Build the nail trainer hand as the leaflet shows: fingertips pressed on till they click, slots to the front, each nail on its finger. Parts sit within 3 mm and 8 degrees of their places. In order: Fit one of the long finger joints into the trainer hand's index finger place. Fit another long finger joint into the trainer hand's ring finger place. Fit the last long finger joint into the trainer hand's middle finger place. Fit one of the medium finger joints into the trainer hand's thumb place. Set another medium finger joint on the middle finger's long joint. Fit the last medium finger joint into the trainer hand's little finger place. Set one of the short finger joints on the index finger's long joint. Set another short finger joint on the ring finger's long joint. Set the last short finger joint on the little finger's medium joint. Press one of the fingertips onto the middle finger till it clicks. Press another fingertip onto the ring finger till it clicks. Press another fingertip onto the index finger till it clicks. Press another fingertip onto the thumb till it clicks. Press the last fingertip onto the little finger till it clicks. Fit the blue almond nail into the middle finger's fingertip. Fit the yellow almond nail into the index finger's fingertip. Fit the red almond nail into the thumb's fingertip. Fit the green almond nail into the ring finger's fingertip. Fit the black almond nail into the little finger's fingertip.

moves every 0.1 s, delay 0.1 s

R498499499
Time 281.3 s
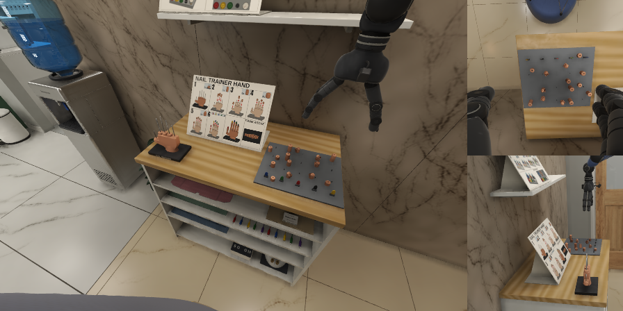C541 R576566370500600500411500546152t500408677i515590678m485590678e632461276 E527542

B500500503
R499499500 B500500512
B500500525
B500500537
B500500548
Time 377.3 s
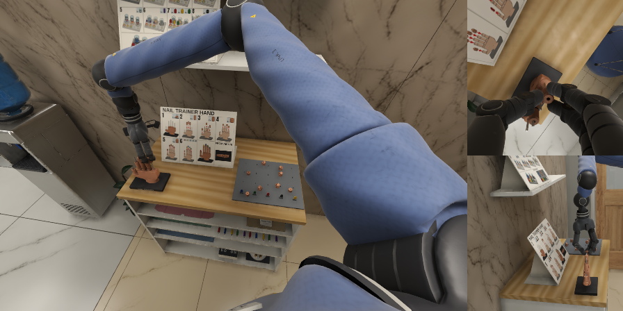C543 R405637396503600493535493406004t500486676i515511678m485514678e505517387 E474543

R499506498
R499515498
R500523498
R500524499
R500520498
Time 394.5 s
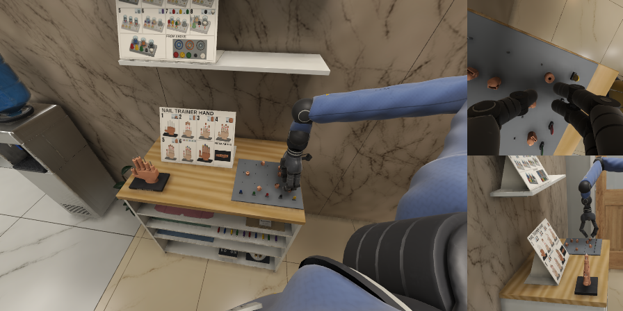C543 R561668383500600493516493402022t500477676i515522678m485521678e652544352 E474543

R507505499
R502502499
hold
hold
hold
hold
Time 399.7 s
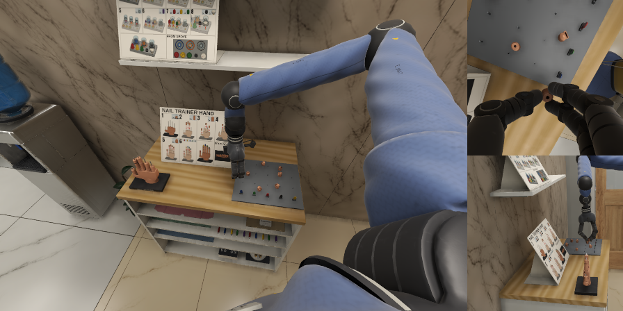C543 R498653388502600493521493402004t500485676i515514677m485511678e599530387 E474543

R446485503500499501500e453494513
R446485503e452494511
R446486503e453494509
R446485504500499500500e452494507
R446485504e451494505
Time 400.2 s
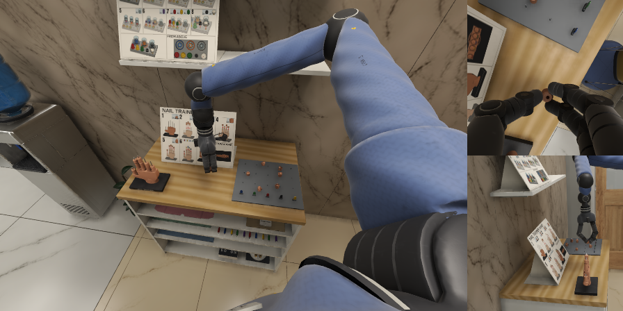C543 R466646390502600492522492403004t500485676i515514677m485511678e566524395 E474543

R445484503e451494503
R445484503501499501500e448483498
R446485503e447477494
R446485503e447483493
R446485503
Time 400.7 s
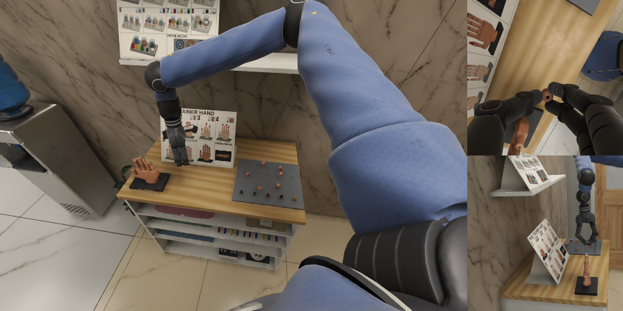C543 R440638392502600492523492403004t500485676i515514677m485511678e543516394 E474543

R447486503500499500500
R447486504
R446485503501499501500
R448486503501499501500
R452490502e453500486
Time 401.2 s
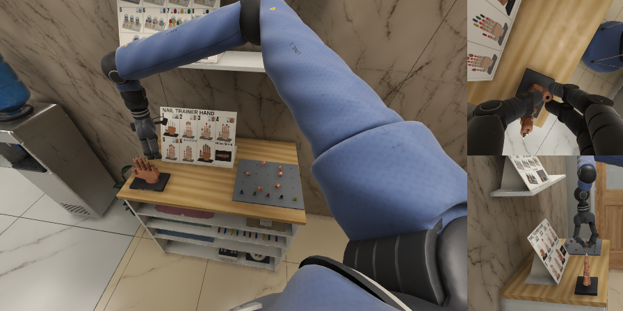C543 R409630395502600492525492403004t500485676i515514677m485511678e511513387 E474543

R465499501
R479506501
R491506500
hold
hold
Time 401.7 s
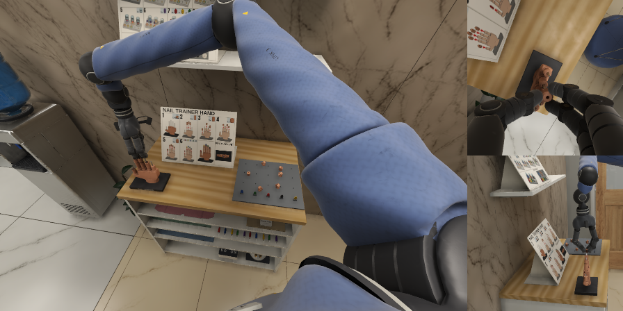C543 R398632396502600492525492403004t500485676i515514677m485511678e501515384 E474543

hold
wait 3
R500499498
hold
hold
hold
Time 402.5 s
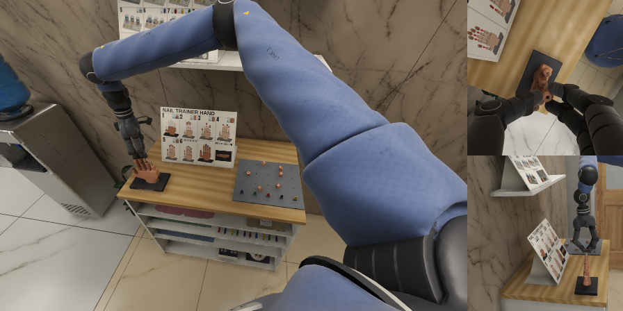C543 R398632396502600492525492403004t500485676i515514677m485511678e501515384 E474543

R500502499
R500505500
R500505500
R500504499
R500503498
R500503498
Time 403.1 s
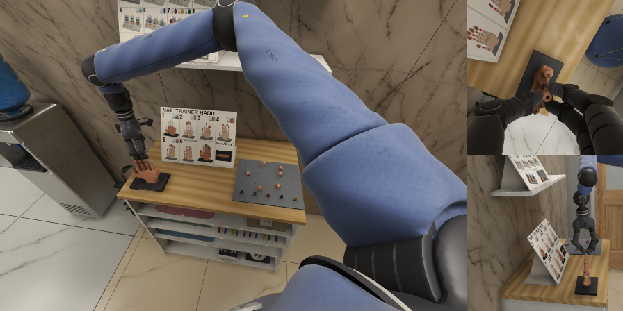C543 R398634396502600492525492403004t500485676i515514677m485511678e501516385 E474543

hold
R499500498
hold
hold
R500503498
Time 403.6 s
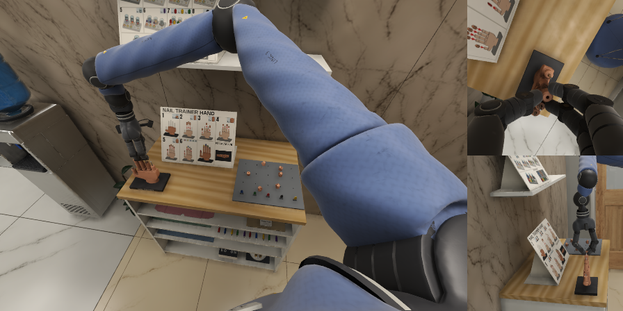C543 R398635396502600493525492403004t500485676i515513677m485511678e500517385 E474543

R500507498
R500508498
R499507498t500505498m500497499
Rt500502500i500499500m500499500
Rt500499500i500501500m500501500
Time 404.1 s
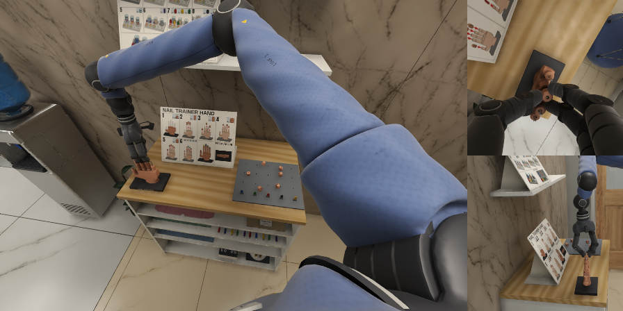C543 R398639396502600492525492403004t500485676i515513677m485511678e500519385 E474543

Rt500498500i500502500m500502500
Rt500497500i500504500m500504500
R500499499
hold
Rm500504500
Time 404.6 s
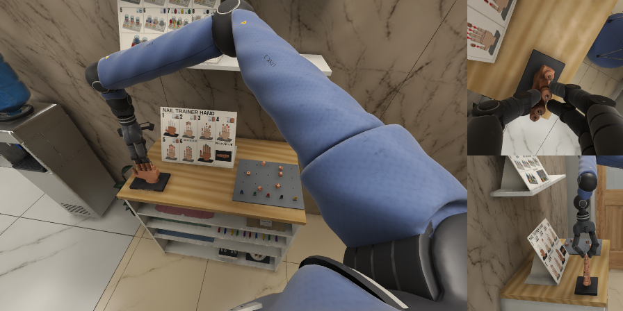C543 R398639396502600492525492403012t500481677i515517678m485514678e500520385 E474543

Rt500499500i500501500m500504500
hold
Rt500499500
Ri500501500
hold
R500498498t500497500i500503500m500503500
R500492498
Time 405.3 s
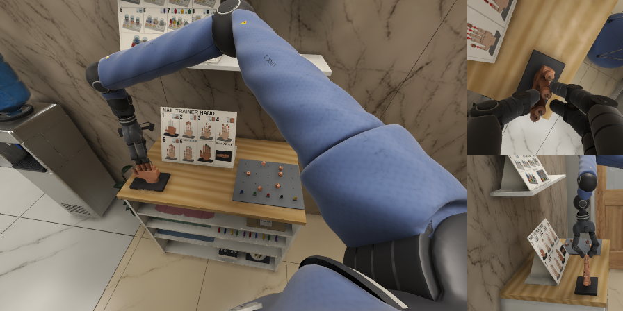C543 R398639396502600492525492403016t500480677i515519678m485519678e500519385 E474543

R502487499
R512491500
R525499501501501500500
R538507502500502500500e532502511
R547511504500503500500
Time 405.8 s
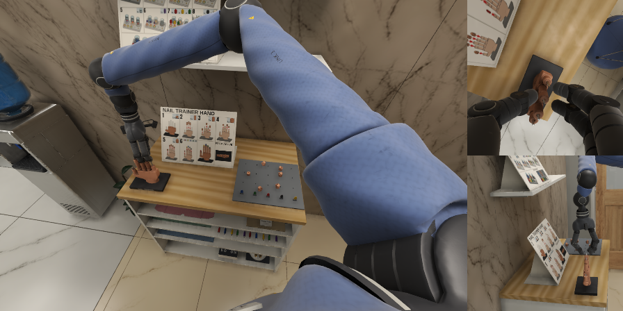C543 R406637397502600494524493403022t500477677i515521678m485521678e511517388 E474543

R550513504500503499500
R551514504500503499500
R551514503500503500500
R551513503500503500500e546507508
R551513504e543505505
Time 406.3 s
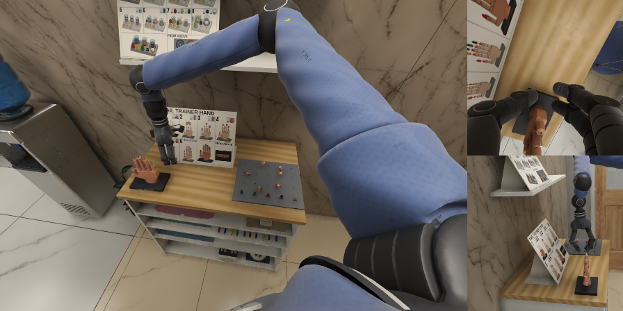C543 R430644399501600494519494402022t500477677i515521678m485521678e531520393 E474543

R550512504499503499500
R551513504499503499500
R551513504500503500500
R551514504500503500500e546507499
R551513504500503499500e544508498
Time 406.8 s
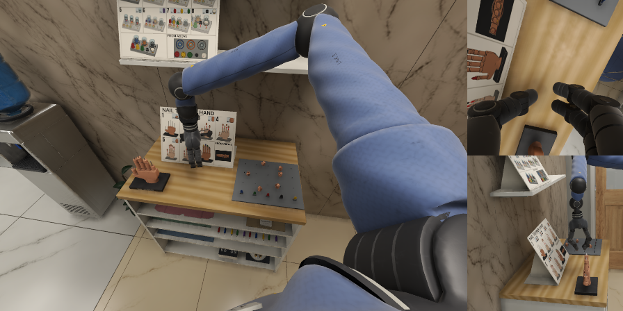C543 R458652403501600493514493401022t500477677i515521678m485521678e556523395 E474543

R550512504500503499500e544508496
R550513503500503500500
R551513504500503500500
R551513504
R551513504500502499500e541510490
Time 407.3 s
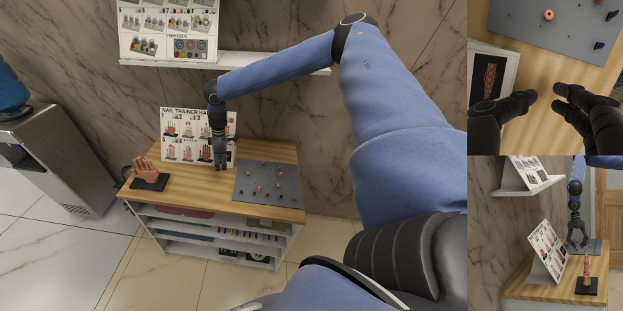C543 R485659406500600493508493401022t500477677i515521678m485521678e581528393 E474543

R551513504500503499500e541508488
R549512504500503500500e542509486
R545513504500503500500
R533512502e529516490
R519511500501501499500e518520495
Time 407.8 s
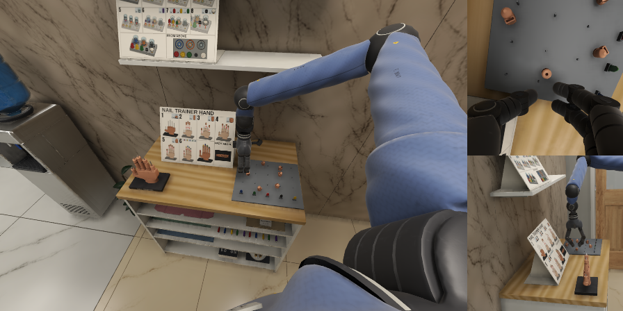C543 R511667409500600493504493400022t500477677i515521678m485521678e604532386 E474543

R508506500e509516498
hold
hold
hold
hold
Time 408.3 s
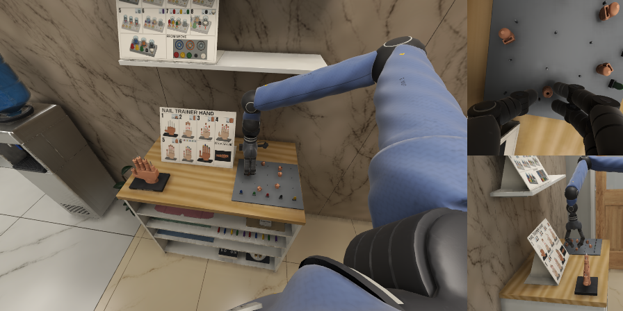C543 R517671409500600493503493400022t500477677i515521678m485521678e609538384 E474543

hold
R499504498
R498510497
R499512497
R499509498
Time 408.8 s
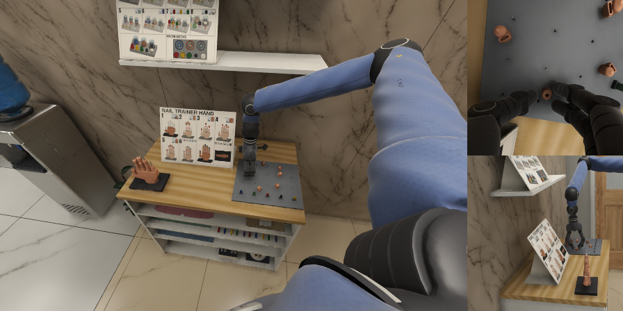C543 R516674409500600493503493400022t500477677i515521678m485521678e608539385 E474543

R500505498
hold
R500500498499500500500
Rt500503500i500497500m500496500
Rt500504500i500496500m500495500
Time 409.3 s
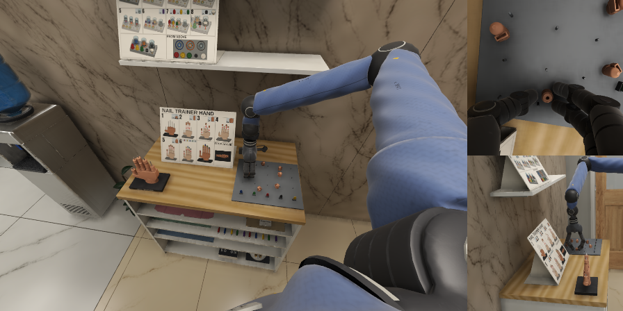C543 R516676409500600493503493400021t500477676i515521678m485521678e608541385 E474543

Rt500504500i500496500
Rt500504500i500496500m500495500
Rt500504500i500496500m500495500
Rt500504500i500496500m500495500
Rt500504500i500496500m500495500
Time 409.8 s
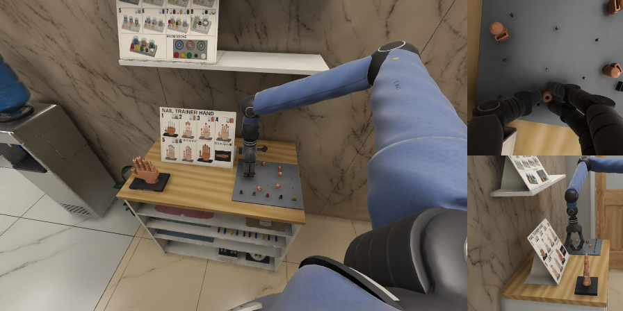C543 R516676409500600493503493400009t500483676i515515678m485514678e608541385 E474543

Rt500499500i500501500m500495500
Ri500501500m500494500
Rt500502499i500497499m500498499
Rt500506498i500494498m500497498
Rt500510497i500492497m500497497
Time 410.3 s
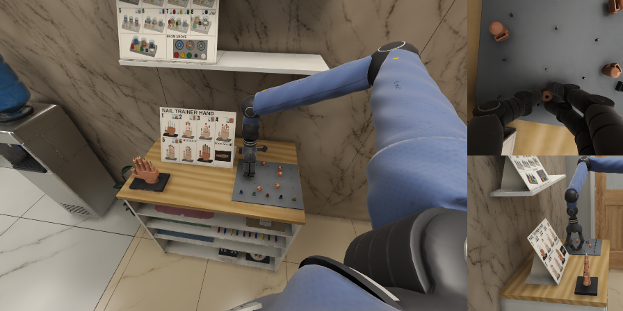C543 R516676409500600493503493400005t500484676i515514678m485509678e608541385 E474543

R500498498t500509497m500496498
R499495498i500492497
R499492499t500506498
R499491499
R500491499
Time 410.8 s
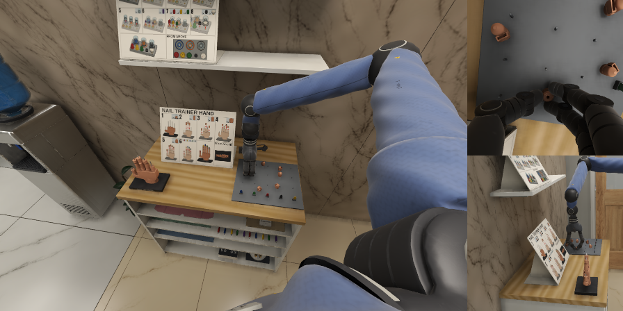C543 R516674409500600493503493400003t500486676i515514678m485508677e608540385 E474543

hold
hold
R499498499
hold
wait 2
R494493498
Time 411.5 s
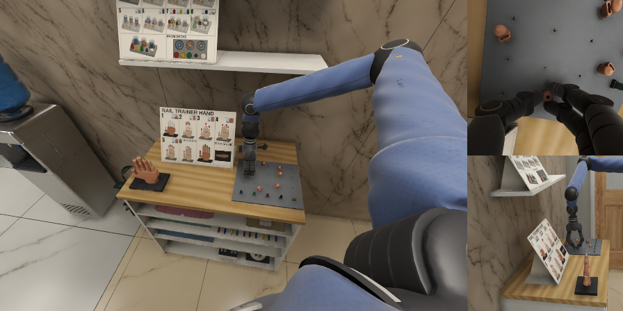C543 R516673409500600493503493400003t500486676i515514678m485508677e608540385 E474543

R485488497500499500500
R470484496500498500500e475492510
R457482494500496499500e464489514
R450481494501496499500e458490515
R449481493501496499500e456493514
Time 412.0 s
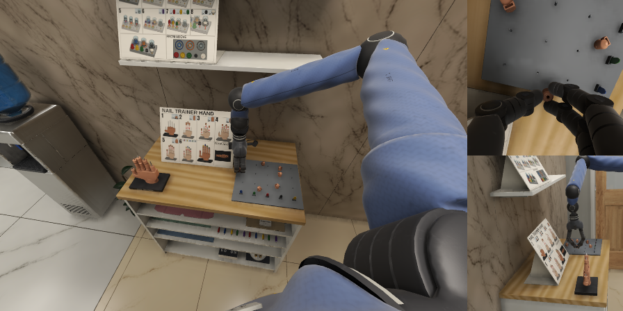C543 R499665407501600493507493401003t500486676i515514678m485508677e594534390 E474543

R448480493500496500500e457490512
R448481492500495500500t500507497i500491497m500498499e455492511
R448481493500495500500e455491509
R449481493500496500500e454491507
R448481494500496500500e454491505
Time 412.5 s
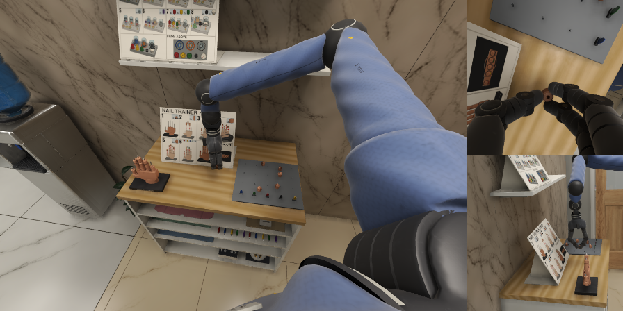C543 R472656403502600493515493401003t500486676i515514678m485509677e569529395 E474543

R448480494500496500500
R448481493500496500500
R449481493501496500500
R449481493501495500500e452491498
R448481493500495500500e451490496
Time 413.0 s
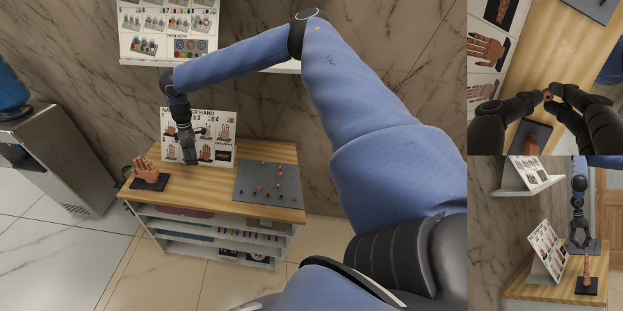C543 R445646400504600494523493403003t500486676i515514678m485509677e543523395 E474543

R447481493500496500500e447482491
R448481493501496500500e446477487
R449480493501496500500e448482486
R449481493500495500500m500499500e451491487
R452485494500496500500e453497487
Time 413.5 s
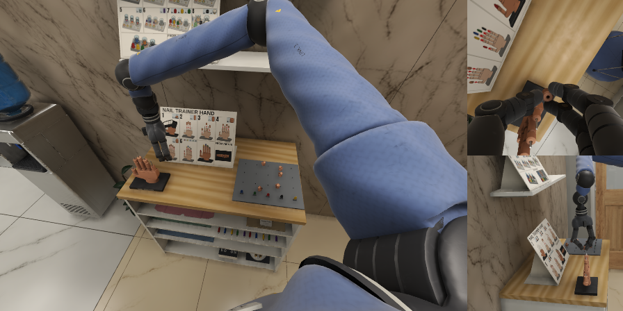C543 R417636397505600494531493405003t500486676i515514678m485509677e515514389 E474543

R457490494501496500500
R471500495
R485506497
R496506499500500501500
hold
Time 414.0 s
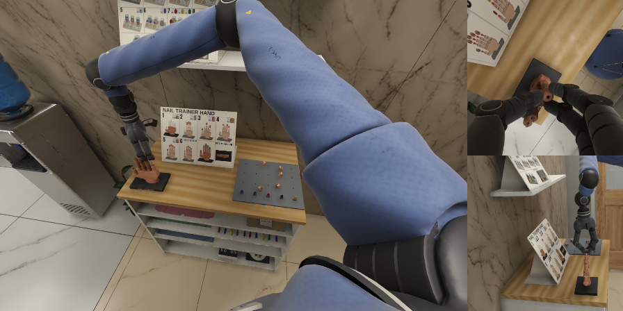C543 R404636396505600494534493406003t500486676i515514678m485509678e503514385 E474543

hold
hold
hold
hold
R499501499499500500500
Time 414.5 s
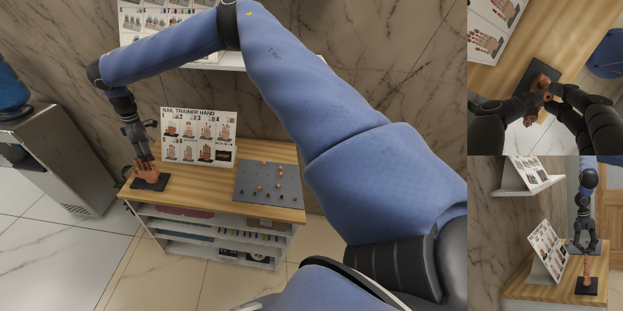C543 R404636396505600494535493406003t500486676i515514678m485509678e503515385 E474543

R499504499497500500500
R499505499
R500505499
R500504498
R500503498i500490496
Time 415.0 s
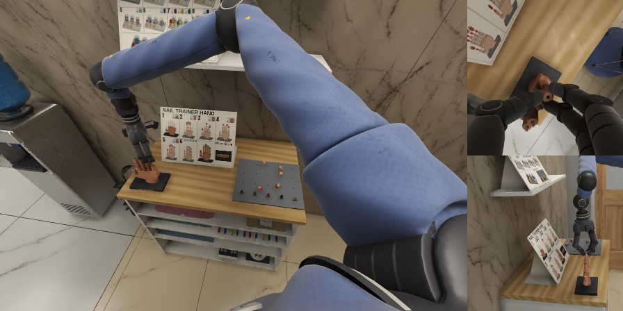C543 R404639396505600491535490407003t500486676i515514678m485509678e502517386 E474543

R499502499
Rt500504499i500492497m500499500
R499499499m500499500
hold
R500500499
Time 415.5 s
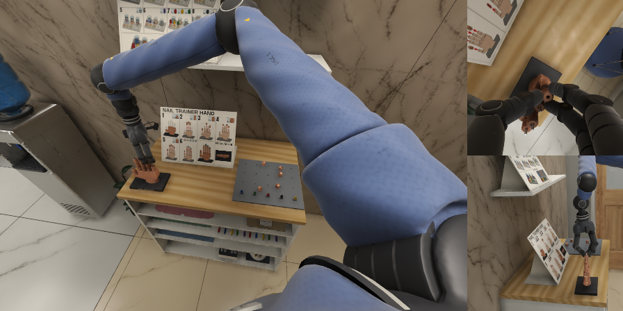C543 R404640396505600492535490407004t500486676i515514678m485510678e502518386 E474543

R500505499
R499511499
R499512499
R500510498t500504499i500494498m500499500
R500505498t500501500i500498500
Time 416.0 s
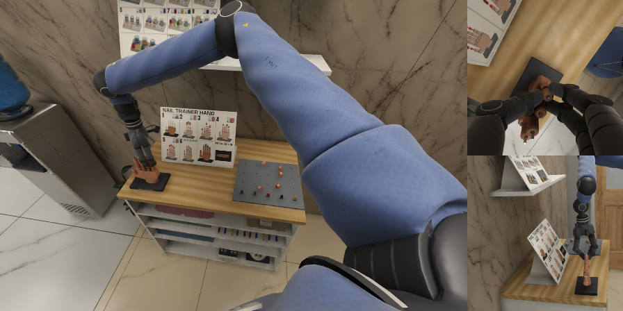C543 R404645396505600491535490407004t500486676i515514678m485510678e502521386 E474543

Rt500499500i500501500m500501500
Rt500498500i500502500m500502500
Rt500496500i500503500m500504500
Rt500495500i500504500m500505500
Rt500497500m500505500
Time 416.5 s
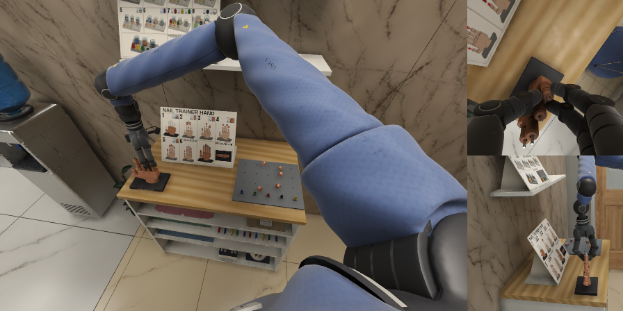C543 R404645396505600492535490407010t500482676i515517679m485512678e502522387 E474543

Ri500502499m500504500
Ri500500499m500504500
hold
Rt500499500
hold
hold
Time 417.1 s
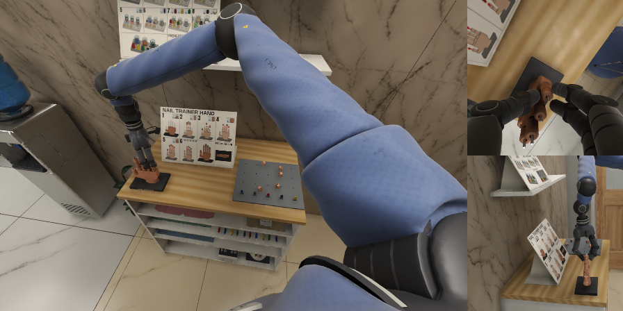C543 R404645396505600492535490407016t500480677i515519678m485519678e502522387 E474543

R500491499t500498500i500501500m500502500
R500483499
R502479498
R507481497500498500500
R520491497500496500500e517491503
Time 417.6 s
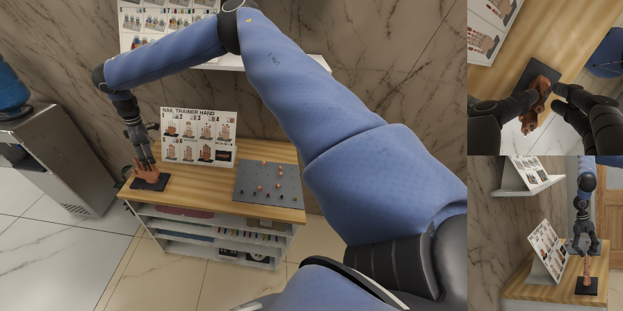C543 R405638396505600492536491407020t500478677i515520678m485520678e504517386 E474543

R535503496500494500500
R546509495500492501500
R551510494500491501500
R553511493500490500500
R552511493500490500500e542499507
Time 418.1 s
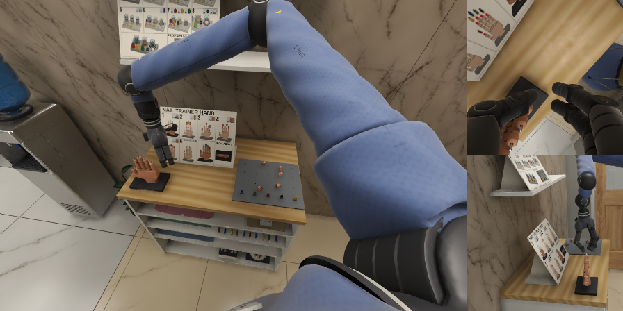C543 R426642394504600493548492412020t500478677i515520678m485520678e521515390 E474543

R551511493500490500500
R552511493500490500500
R552511494500490500500
R553511495500491500500e546503502
R553511494500491500500e546502500
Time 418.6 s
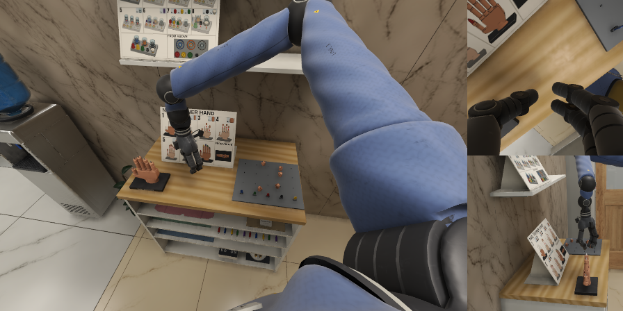C543 R454649392504600495563493423020t500478677i515520678m485520678e546515394 E474543

R552510493500490500500e546503498
R552511493500490500500e547505497
R552511494500490500500e549509496
R552510494500491500500e555523496
R553511494500491500500e556525493
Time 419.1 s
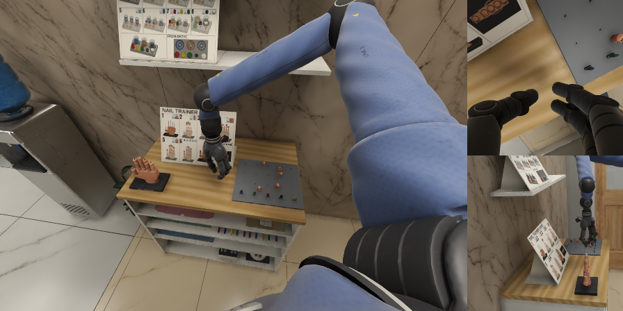C543 R486656389504600496577494437020t500478677i515520678m485520678e578520392 E474543

R553511494500490500500
R552510494501490500500
R551510493501490500500
R551511493500491500500
R551511494500491499500e552523480
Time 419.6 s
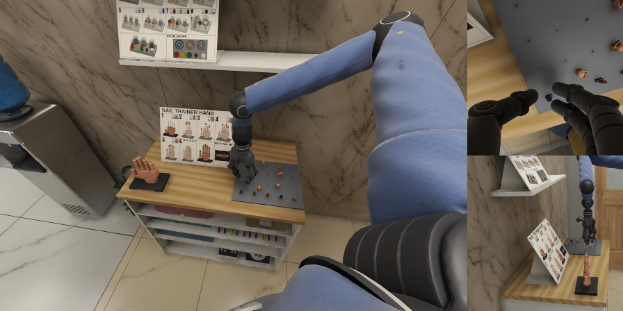C543 R514663386503600497588496452020t500478677i515520678m485520678e606527384 E474543

R547511495501491499500e549525479
R534511495501494500500e534518483
R520510496500496500500
R508505498
R501501499
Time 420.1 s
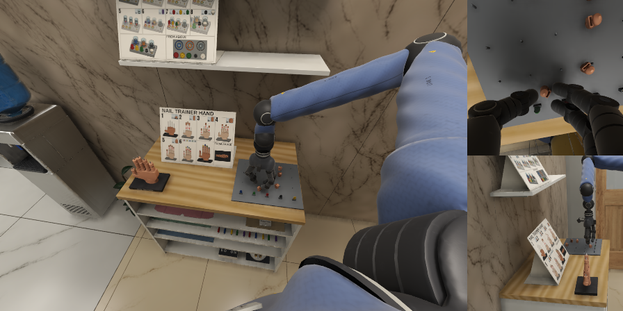C543 R529669385503600498592496462020t500478677i515520678m485520678e621535377 E474543

hold
hold
hold
hold
hold
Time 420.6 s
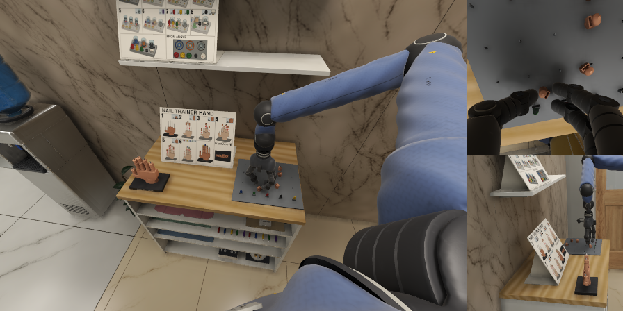C543 R530669385504600498592496461020t500478677i515520678m485520678e622535377 E474543

R499498500
hold
hold
hold
R500506498e504512499
R500514498e504521500
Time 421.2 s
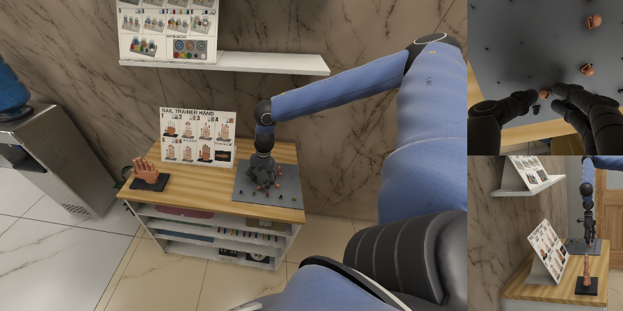C543 R530670385504600498592496461020t500478677i515520678m485520678e622536377 E474543

R500516498500501500500e501519501
R499513499e500512501
R499507499e501507500
R500501498
hold
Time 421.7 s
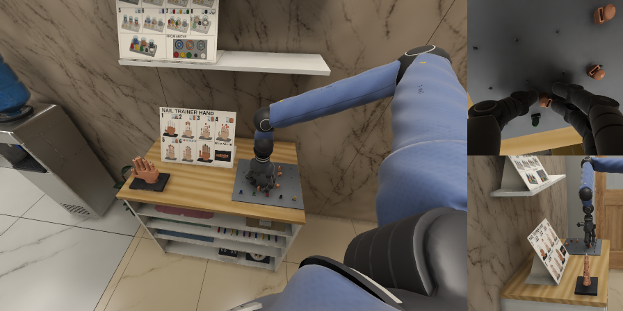C543 R530676385504600498592496461020t500478677i515520678m485520678e622542377 E474543

Rt500504500i500497500m500495500
Rt500505500i500496500
Rt500505500i500496500m500494500
Rt500505500i500496500m500494500
Rt500499500i500496500m500499499
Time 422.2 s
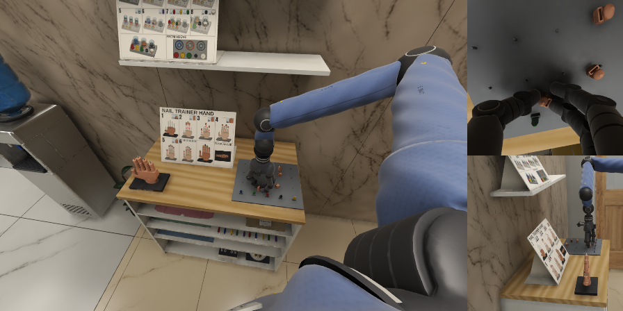C543 R530676385504600498592496461012t500482677i515516678m485516679e622542377 E474543

Ri500496500m500500499
Ri500496500
Ri500496500
Ri500496501
Ri500496500
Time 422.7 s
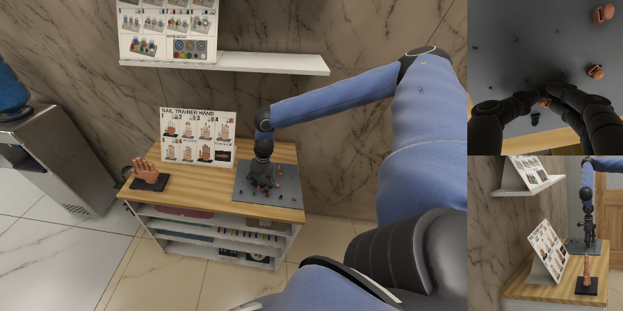C543 R530676385504600498592496461011t500480677i515510678m485517678e622542377 E474543

Rt500504499i500499499m500497499
Rt500507498i500498498m500495498
Rt500509496i500497497m500492497
R499495499i500497498
R499492499t500507497i500497499m500491497
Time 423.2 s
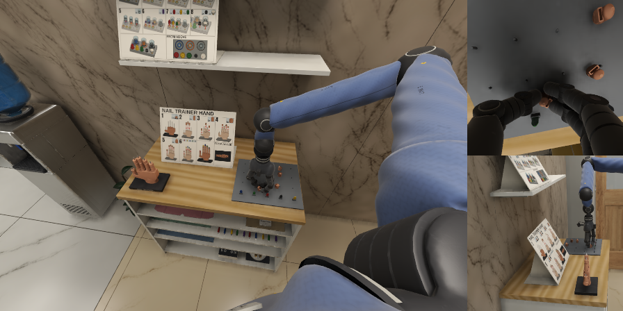C543 R530676385504600498592496461005t500484676i515506676m485517678e622542377 E474543

R499491499t500506498
R500491498
hold
R499497499
hold
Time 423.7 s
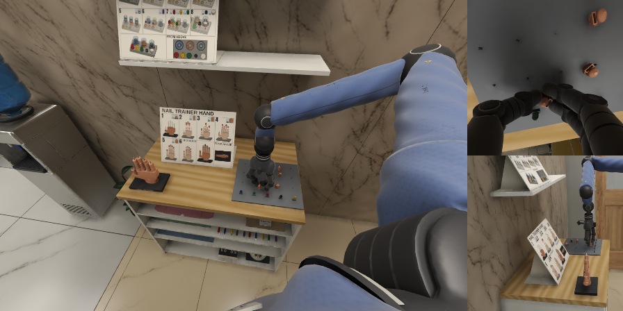C543 R530673385504600498592496461004t500484676i515504675m485517678e623541377 E474543

hold
R494494499500501499500t500509497i500498499m500489496
R485488499500502500500t500517492i500492496m500482493
R470484501500504500500t500524488i500486493m500476490
R458483502500507500500t500524488m500475489
